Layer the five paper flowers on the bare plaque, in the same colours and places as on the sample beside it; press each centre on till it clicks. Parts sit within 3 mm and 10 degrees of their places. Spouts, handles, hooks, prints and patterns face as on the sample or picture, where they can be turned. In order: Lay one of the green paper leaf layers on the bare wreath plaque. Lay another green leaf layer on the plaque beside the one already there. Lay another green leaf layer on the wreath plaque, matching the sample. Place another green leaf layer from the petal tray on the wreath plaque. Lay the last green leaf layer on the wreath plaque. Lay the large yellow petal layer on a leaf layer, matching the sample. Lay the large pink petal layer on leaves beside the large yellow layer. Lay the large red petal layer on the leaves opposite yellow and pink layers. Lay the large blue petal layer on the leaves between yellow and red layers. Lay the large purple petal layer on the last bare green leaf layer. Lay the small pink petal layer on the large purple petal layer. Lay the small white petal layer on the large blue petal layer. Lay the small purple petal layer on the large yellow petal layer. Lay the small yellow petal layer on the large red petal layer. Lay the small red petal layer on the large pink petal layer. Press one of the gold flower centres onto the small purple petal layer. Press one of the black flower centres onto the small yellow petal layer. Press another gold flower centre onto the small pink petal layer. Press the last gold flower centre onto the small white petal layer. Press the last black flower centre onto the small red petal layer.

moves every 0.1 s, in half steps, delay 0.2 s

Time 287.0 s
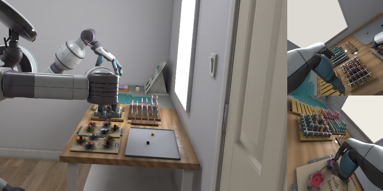C511 R463626723500600500573500569000t525544633i527571635m509556578e466562591 L453577794500600500400500504118t521514652i530370654m506370654e348603808

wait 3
R500502498
hold
R500504498
hold
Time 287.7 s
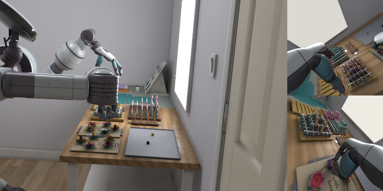C511 R463627723500600500573500569000t525544633i527571635m509556578e466563590 L452577794500600500400500504118t521514652i530370654m506370654e348603808

R500504500
R500504500
hold
R500504500
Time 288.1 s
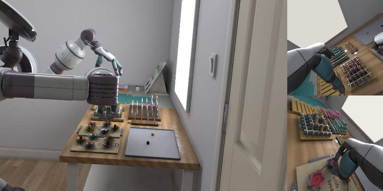C511 R463627722500600500573500569000t525544633i527571635m509556578e466563590 L452577794500600500400500504118t521514652i530370654m506370654e348603808

R500506500
R500506500
hold
hold
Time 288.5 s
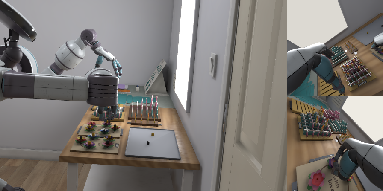C511 R463628722500600500573500569000t525544633i527571635m509556578e466564590 L452577794500600500400500504118t521514652i530370654m506370654e348603808

hold
R500502500t500508496i501492497m500500501
R500504500t501510495i502491496
R500506500i502490495
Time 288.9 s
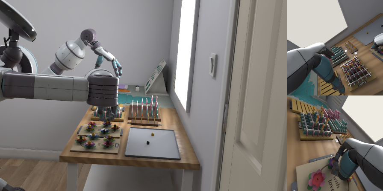C511 R463629722500600500573500569000t525544633i527571635m509556578e466564590 L452577794500600500400500504118t521514652i530370654m506370654e348603808

R500508500t501511495
R498512500
R500514500
R500518500
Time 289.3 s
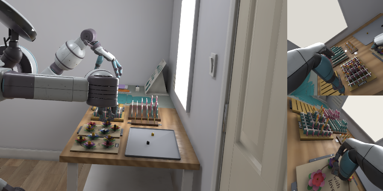C511 R463629722500600500573500569000t524544633i528571636m509556579e466564590 L452577794500600501400500504118t521514652i530370654m506370654e348603808

R500522498
R500522498
R500500500
hold
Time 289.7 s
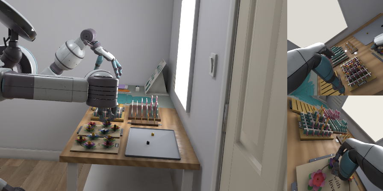C511 R463630722500600500573500569000t524544633i528571635m509556579e466565590 L452577794500600501400500504118t521514652i530370654m506370654e348603808

hold
hold
hold
hold
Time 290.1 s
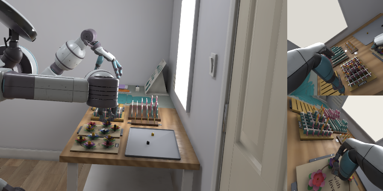C511 R463630723500600500573500569000t524544634i527571635m509556579e466565590 L453577794500600500400500504118t521514652i530370654m506370654e348603808

R500500498t501505498i501495498
Rt501500500i500499500
Rt500499500i500501500
hold
Rt500498500i500502500
R500500500t500498500
Rt500495500i499505500
Rt500497500m500499502
Rm500499507
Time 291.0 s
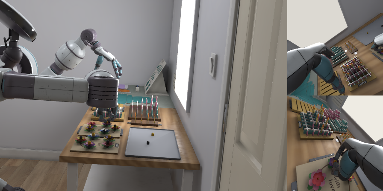C511 R463630722500600500573500569002t524542634i527573636m509556579e466565590 L452577794500600500400500504118t521514652i530370654m506370654e348603808

Rm500498509
Rm500499509
Rm500500506
R500496500t500501500m500501504
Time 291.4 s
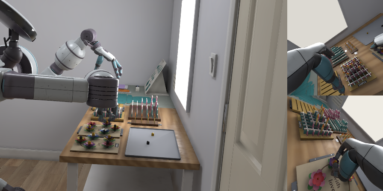C511 R463629722500600500573500569005t524539634i527577636m509554587e466565590 L452577794500600500400500504118t521514652i530370654m506370654e348603808

R500492500
R504486498
R510484495m500500501
R529484488500504500500
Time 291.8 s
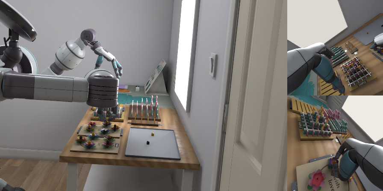C511 R463628722500600500573500569005t524540634i527577636m509554592e466565590 L452577794500600500400500504118t521514652i530370654m506370654e348603808

R554490477500506500500e500490472
R578494467500508500500e498492462
R595498460500508500500e499496458
R599500456500510500500e499500458
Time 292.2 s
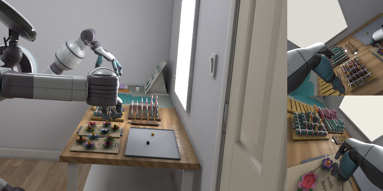C511 R471626719500600500574500567005t524540634i527577636m509554593e466563587 L452577794500600500400500504118t521514652i530370654m506370654e348603808

R601502456500510500500e498502462
R601498458500510500500e496500464
R599498458500510498500e496502468
R599498456500510498500e498502474
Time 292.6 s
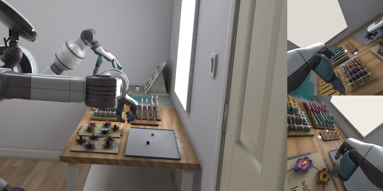C511 R490626710499600500579501562005t524540634i527577636m509554593e465563579 L453577794500600500400500504118t521514652i530370654m506370654e348603808

R599502456500510498500e497502476
R595502460500510500500e499502486
R584506465500510500500e498504492
R566512474e498510494
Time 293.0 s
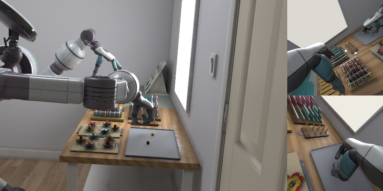C511 R510626702500600500583500556005t524540634i527577636m509554593e465563574 L452577794500600500400500504118t521514652i530370654m506370654e348603808

R543518483500504498500e498512494
R525520490e500512498
R510520495500502498500
R504514498
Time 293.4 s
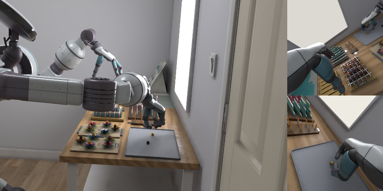C511 R522628697499600500585501553005t524540634i527577636m509554593e465565573 L452577794500600501400500504118t521514652i530370654m506370654e348603808

hold
R500504500
hold
hold
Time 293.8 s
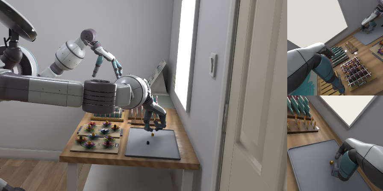C511 R523631696500600500585500552005t524540634i527577636m509554593e465566573 L452577794500600500400500504118t521514652i530370654m506370654e348603808

hold
R498502506
R495508510
R493514510
R496518506
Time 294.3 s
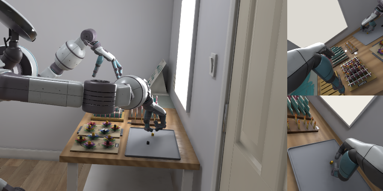C511 R523631696500600500585500552005t524540634i527577636m509554593e465567573 L452577794500600501400500504118t521514652i530370654m506370654e348603808

R498514504
R500510502
R500504500
hold
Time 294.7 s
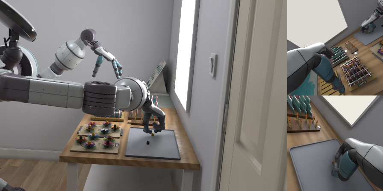C511 R522634698500600500585500552005t524540634i527577636m509554593e465569574 L452577794500600501400500504118t521514652i530370654m506370654e348603808

hold
Rt500502500i500498500
Rt500505500i500495500
Ri500495500
Rt500504500i501495500
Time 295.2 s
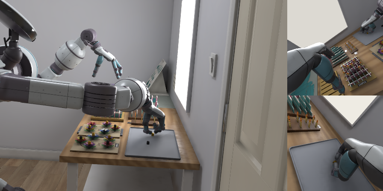C511 R522635698500600500585500552004t524540634i527576636m509554593e465569574 L452577794500600500400500504118t521514652i530370654m506370654e348603808

Rt500503500i501495500
Rt500499500i500499500
Rt500501498i500498498m500500499
Rt501503497i501496497m500500497
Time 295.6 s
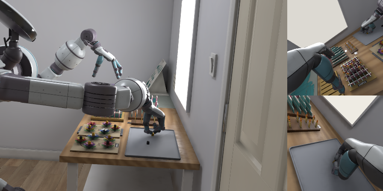C511 R522635698500600500585500552000t524545634i527571636m509554593e465569574 L452577794500600500400500504118t521514652i530370654m506370654e348603808

Rt501505497i501495497m500499496
Rm500500496
Rt501506498m500500496
Rm500500496
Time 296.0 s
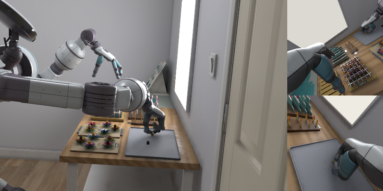C511 R522635698500600500585500552000t524544633i527570635m509554590e465569574 L452577794500600500400500504118t521514652i530370654m506370654e348603808

Rm500500496
hold
R500492500m500500496
R500478500
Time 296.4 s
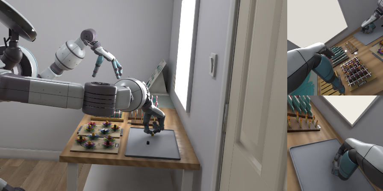C511 R522635698500600500585500552000t524544634i527571635m509554585e465569574 L452577794500600500400500504118t521514652i530370654m506370654e348603808

R496462500m500500496e500474496
R486452497e499466490
R466454494m500501498e497468482
R436466490e496478472
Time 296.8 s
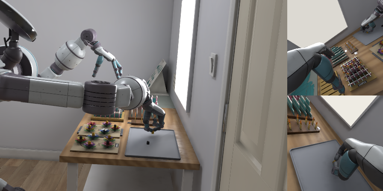C511 R522631698500600500585500552000t524544634i527571635m509554581e465567574 L453577794500600500400500504118t521514652i530370654m506370654e348603808

R409484486e494488464
R391492485e494492464
R383498483e494492468
R381502485e495494476
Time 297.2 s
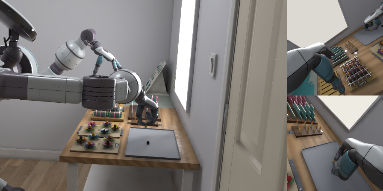C511 R511624696501600500585500552000t524544634i527571635m509555579e464562569 L452577794500600500400500504118t521514652i530370654m506370654e348603808

R381500485e495494478
R381502485e497498484
R387502483e497498490
R399506484e498500496
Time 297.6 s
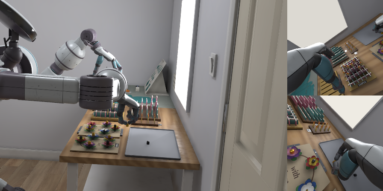C511 R487623693501600500585499552000t524544634i527571635m509555579e463561563 L452577794500600500400500504118t521514652i530370654m506370654e348603808

R423508489e500502500
R446512493e502506504
R470512498e502506504
R486510499e502504502
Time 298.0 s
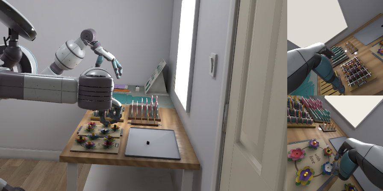C511 R467624690501600500585499552000t524544634i527571635m509555579e462561561 L452577794500600500400500504118t521514652i530370654m506370654e348603808

R496508500
hold
hold
hold
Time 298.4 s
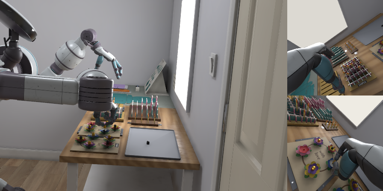C511 R463626690500600500585500552000t524544634i527571635m509555579e463562562 L452577794500600500400500504118t521514652i530370654m506370654e348603808

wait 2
R500502500
R500504500
R502504500
R502504500
R500504500
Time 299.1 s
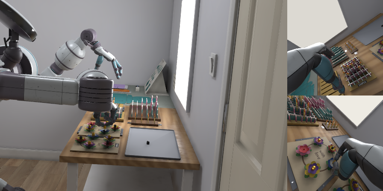C511 R463627690500600500585500552000t524544634i527571635m509555579e463562562 L452577794500600500400500504118t521514652i530370654m506370654e348603808

R500504500
R500504500
hold
R500504500
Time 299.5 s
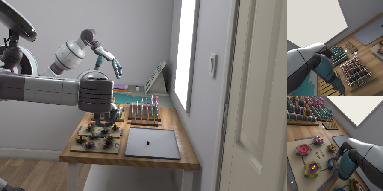C511 R463627690500600500585500552000t524544634i527571635m509555579e463563562 L452577794500600500400500504118t521514652i530370654m506370654e348603808

R500506500
R500506500
hold
hold
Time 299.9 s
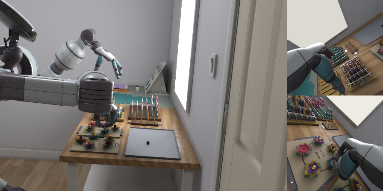C511 R463628690500600500585500552000t524544634i527571635m509555579e463564562 L452577794500600500400500504118t521514652i530370654m506370654e348603808

Rt500507496i501494497
R500504500t501510495i502491496
R500506500m500501500
R500508500t501511495i502490495
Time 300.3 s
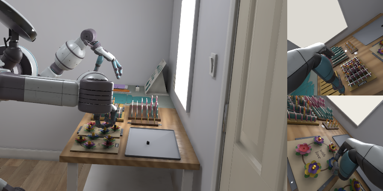C511 R463629690500600500585500552000t524544634i527571635m509555579e463564562 L452577794500600500400500504118t521514652i530370654m506370654e348603808

R500510500
R500514500
R500518500
R500520500
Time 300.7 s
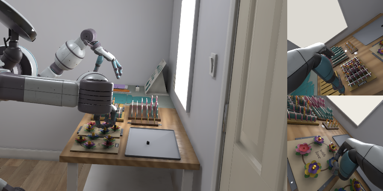C511 R463629690500600500585500552000t524544633i528571636m509556579e463564562 L452577794500600501400500504118t521514652i530370654m506370654e348603808

R500522500
R502500500
hold
R500500502500500500500
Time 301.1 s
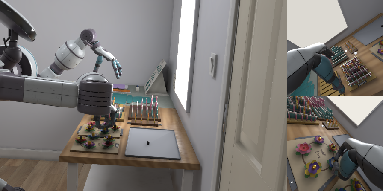C511 R463630690500600500585499552000t523544633i528570635m509556579e463565562 L452577794500600501400500504118t521514652i530370654m506370654e348603808

hold
hold
R500500500
Rt501506497i501494497
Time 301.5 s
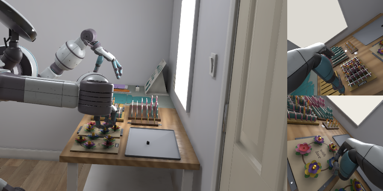C511 R463629690500600500585500552000t523544634i528570636m509556579e463565562 L452577794500600500400500504118t521514652i530370654m506370654e348603808

R500502500t500501500i500499500
Rt500499500i500501500
hold
Rt500498500i500502500
Rt500498500
Rt500495500i499505500
Ri499505500m500499506
Rt501498500m500500507
Rm500500507
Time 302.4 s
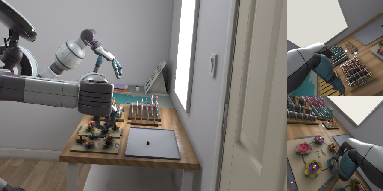C511 R463630690500600500585500552004t523540634i527574636m509556579e463565562 L452577794500600500400500504118t521514652i530370654m506370654e348603808

Rm500500507
Rt500501499m500499506
R500498500m500499505
R500494500
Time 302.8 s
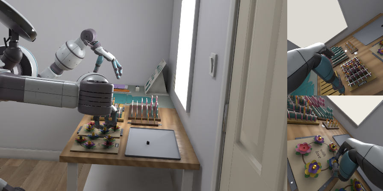C511 R463630690500600500585500552006t524539634i526577636m509555589e463565562 L452577794500600500400500504118t521514652i530370654m506370654e348603808

R502488498
R508484495
R521484487
R544488477e492488469
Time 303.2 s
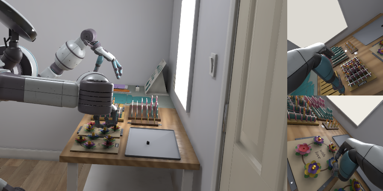C511 R464628690500600500585500552005t524540633i526577636m509554592e463565562 L452577794500600500400500504118t521514652i530370654m506370654e348603808

R564494466e489490459
R581498459e485494449
R587500455e483500447
R589498453e483498451
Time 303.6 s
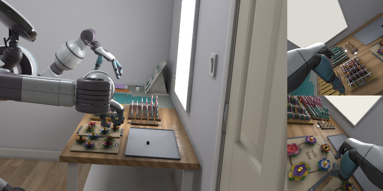C511 R473626684500600500585500552005t524540633i526577636m509554592e461563556 L452577794500600500400500504118t521514652i530370654m506370654e348603808

R587500451e485500457
R589500453e486500463
R589500453e486500465
R589500453e488500471
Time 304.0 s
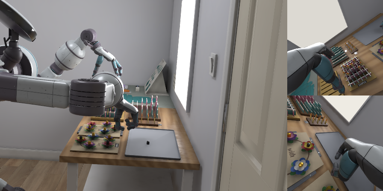C511 R491626675500600500585500552005t524540633i526577636m509554592e458562547 L452577794500600500400500504118t521514652i530370654m506370654e348603808

R585502455e490502475
R575506459e491506479
R560510468e493506484
R541516479
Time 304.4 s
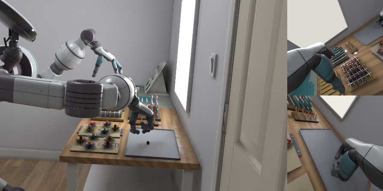C511 R508626666500600500585500552005t524540633i526577636m509554592e456563541 L452577794500600500400500504118t521514652i530370654m506370654e348603808

R525520488
R512518495
R504516498
R500510500
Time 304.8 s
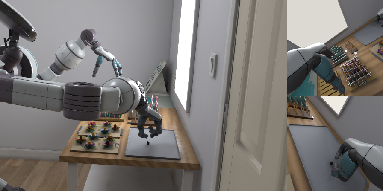C511 R516630661500600500585500552005t524540633i526577636m509554592e455564539 L452577794500600500400500504118t521514652i530370654m506370654e348603808

hold
hold
R496504506
R493508510
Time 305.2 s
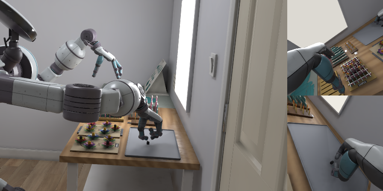C511 R516631661500600500585500552005t524540633i526577636m509554592e455566539 L452577794500600500400500504118t521514652i530370654m506370654e348603808

R493514510
R496514506
R498514504
R498508502
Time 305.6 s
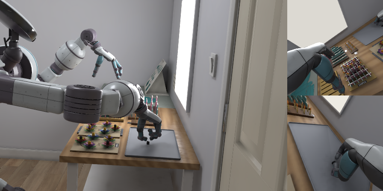C511 R515633663500600500585500552005t524540633i526577636m509554592e455567540 L452577794500600500400500504118t521514652i530370654m506370654e348603808

R500504500
hold
hold
Rt500503500i500496499
Rt500504500i500494499
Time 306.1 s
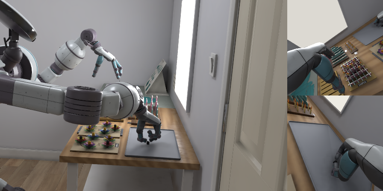C511 R515635663500600500585500552005t524540633i526577636m509554592e455568540 L452577794500600501400500504118t521514652i530370654m506370654e348603808

Rt500504500
Rt500503500i500495500
Rt500503500i500496500
Rt500499500i500500499
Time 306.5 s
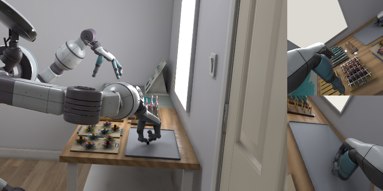C511 R515635663500600500585500552000t524543633i527571635m509554592e455568540 L452577794500600500400500504118t521514652i530370654m506370654e348603808

R500502500t501501499i501499499m500500499
Rt501503498i501497498m500500496
Rt501504498i501496498
Rm500500496
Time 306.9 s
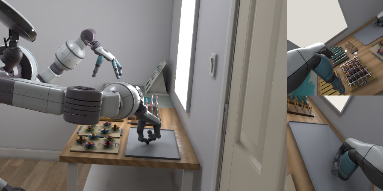C511 R515635663500600500585500552000t524543633i528571635m509554592e455568540 L452577794500600500400500504118t521514652i530370654m506370654e348603808

Rt500505498i500494498m500500496
Rm500500496
Rm500500496
Rm500500496
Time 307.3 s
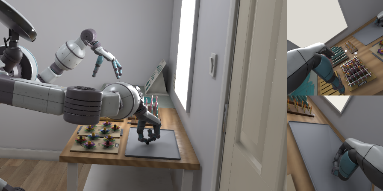C511 R515635663500600500585500552000t524543633i527570635m509555586e455568540 L452577794500600500400500504118t521514652i530370654m506370654e348603808

hold
Ri501495497m500500496
R500500500
hold
